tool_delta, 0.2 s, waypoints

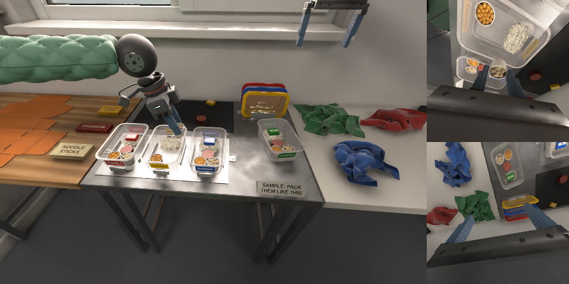R 296 129 544, 0 100 0, -100 0 8, 110. L -108 329 430, 30 95 4, -12 0 99, 38. Head 5 42. Camera 1268, 0 68 74, 100 0 0

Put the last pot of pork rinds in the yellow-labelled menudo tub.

R500500500500500500500 L527464500505501516498
